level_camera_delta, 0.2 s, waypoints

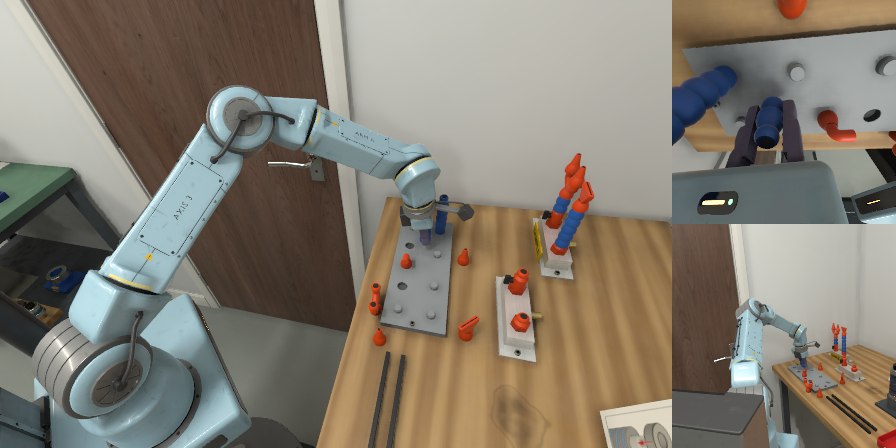R 136 584 540, 17 98 -3, -15 0 -99, 25. Camera 633, -8 69 72, 99 12 0

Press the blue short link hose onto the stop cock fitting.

R513463488500500500475
